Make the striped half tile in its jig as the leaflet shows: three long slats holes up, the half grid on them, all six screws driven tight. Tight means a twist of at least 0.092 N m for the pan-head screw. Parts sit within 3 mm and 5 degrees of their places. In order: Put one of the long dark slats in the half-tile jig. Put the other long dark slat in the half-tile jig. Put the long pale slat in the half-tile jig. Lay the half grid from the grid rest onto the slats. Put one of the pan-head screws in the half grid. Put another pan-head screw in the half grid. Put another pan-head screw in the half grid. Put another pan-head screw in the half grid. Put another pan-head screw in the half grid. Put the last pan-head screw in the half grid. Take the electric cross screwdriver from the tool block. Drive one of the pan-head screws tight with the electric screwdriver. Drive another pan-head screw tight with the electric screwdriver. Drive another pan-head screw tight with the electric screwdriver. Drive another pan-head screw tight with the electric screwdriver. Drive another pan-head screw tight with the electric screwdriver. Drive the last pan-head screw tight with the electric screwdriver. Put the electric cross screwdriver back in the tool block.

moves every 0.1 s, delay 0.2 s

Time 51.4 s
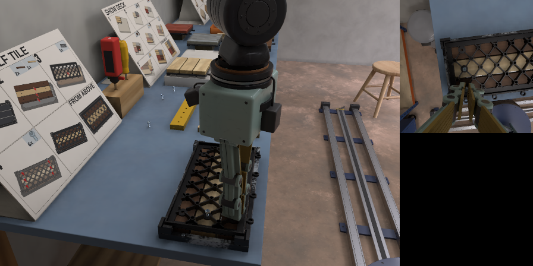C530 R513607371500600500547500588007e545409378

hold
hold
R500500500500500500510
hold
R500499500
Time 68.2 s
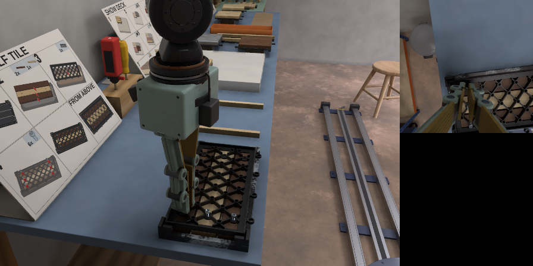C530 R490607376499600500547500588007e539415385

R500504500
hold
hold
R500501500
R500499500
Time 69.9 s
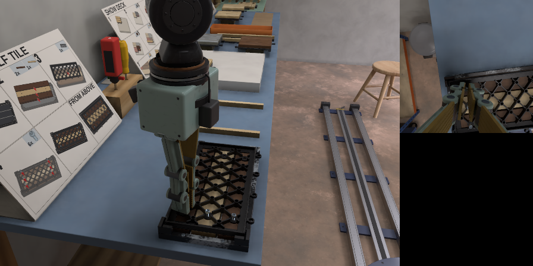C530 R491608376500600500547500588007e538415385

R499501500
R499503500
R500504500
R500504500
hold
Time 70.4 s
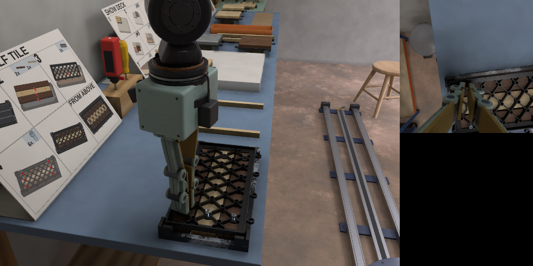C530 R490608376500600500547500588007e538415385

hold
R500501500
R500499500
R500498500
R501499500
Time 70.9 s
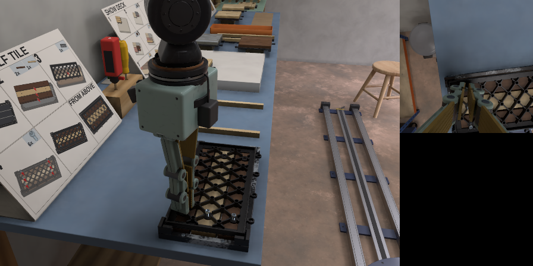C530 R490608376500600500547500588007e538415385

R501501500
R500503500
R500504500
R500504500
hold
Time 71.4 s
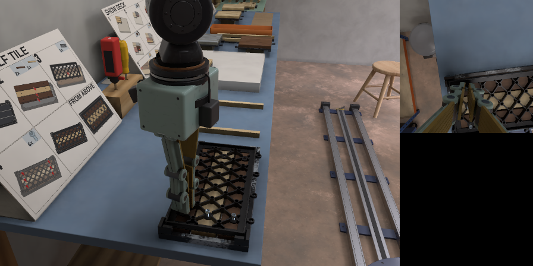C530 R491608376499600500547500588007e538415385

hold
R500502500
R500499500
R499499501
R498499501
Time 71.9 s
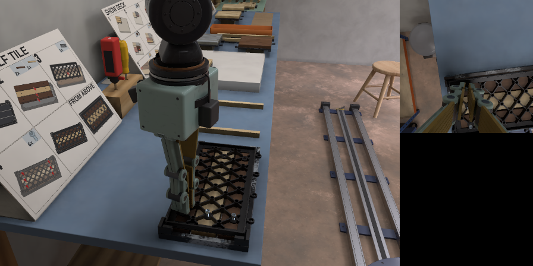C530 R490608376500600500547500588007e538415385

R498501500
R499503500
R500504500
R500503500
hold
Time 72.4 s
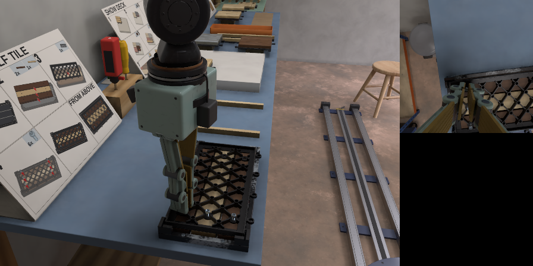C530 R490608377500600500547500588007e538416385

hold
R500501500500500500510
R500500500500500500509
hold
hold
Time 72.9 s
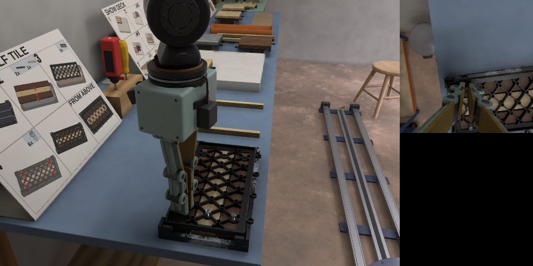C530 R490608377500600500547500588007e538416385

hold
hold
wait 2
R499487506
R497476516500500500503
R495481537
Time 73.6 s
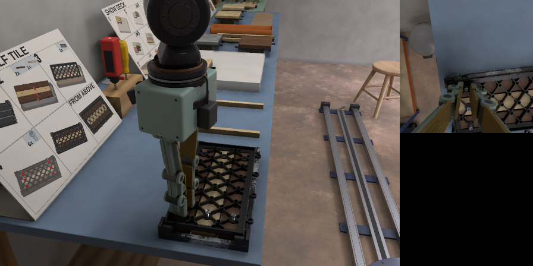C530 R490608377500600500547500588017e538416385

R491496556500500500504
R490504566
R490503568
R489502567
R489503567501500500504
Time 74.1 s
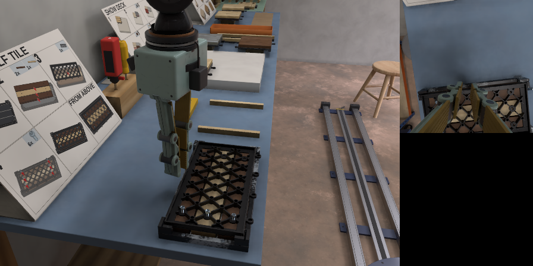C530 R486602403499600499547501588021e539412402

R490502567
R489502568
R489502567
R490502567502500500504
R490503567
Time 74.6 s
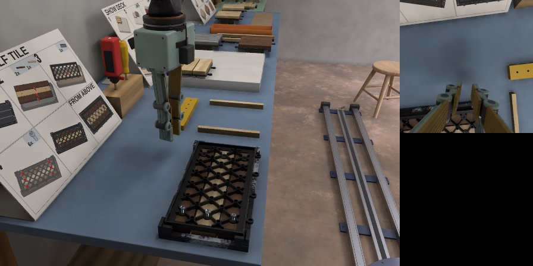C530 R481603439500600498547502588025e538415429

R489502568
R490502567
R490503567503500501504
R489503567
R489503567
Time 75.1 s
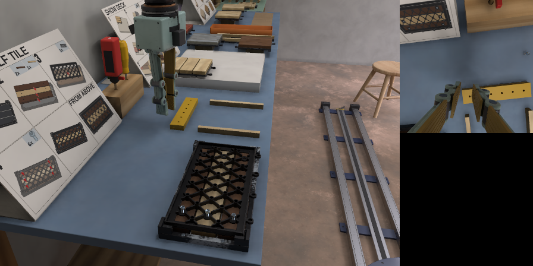C530 R476604476501600498547501589032e539422453

R489503567
R490503564502501501503
R492505549
R495508532
R496506517
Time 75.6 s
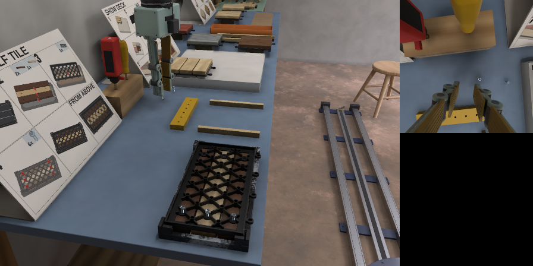C530 R471606512501600498547501588036e541433474

R498503509
hold
hold
hold
R500507500501500500486
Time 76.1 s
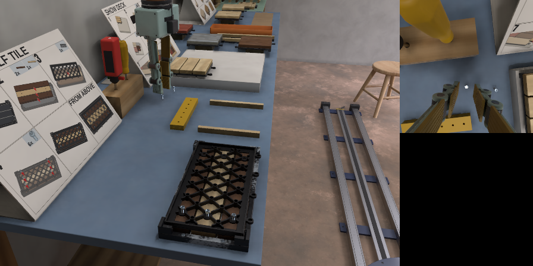C530 R470608519500600500547500588036e542438480

R500513500501500500484
R500514500
R501509500
R500505500
hold
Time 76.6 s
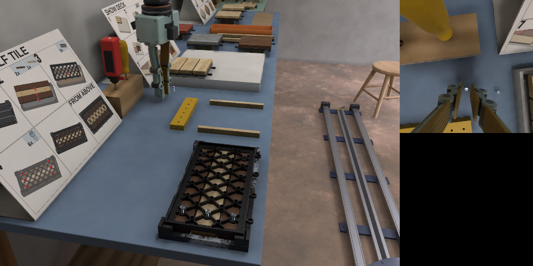C530 R470612519500600501547499588020e540441480

R500500500
R501500500500499500480
R500500500
R500500500
hold
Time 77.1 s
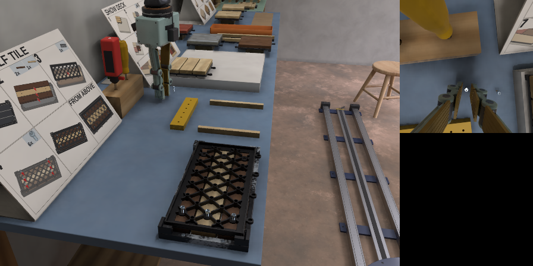C530 R470614519500600501546499589020e540441480

hold
hold
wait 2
R500486500
R502472496
R509463483
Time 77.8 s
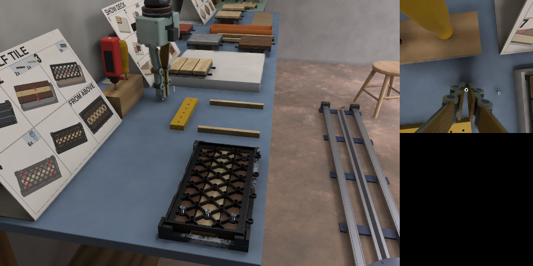C530 R470613519500600501546499589007e540441480

R517466470
R524479457
R528494449
R529504447
R530503446
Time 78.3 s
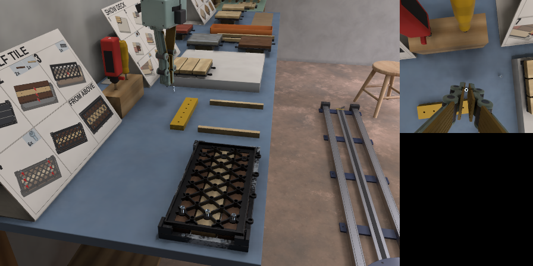C530 R477598507498600502546499589007e546423471

R530503446
R530504446
R530504446
R530503446
R529504447
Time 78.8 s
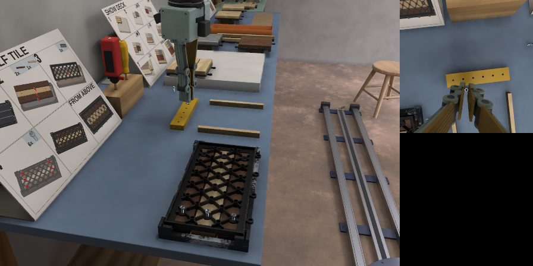C530 R492600477498600502547499589007e547412455

R529504447
R530504446
R530504446498500499500
R530503447
R528504451
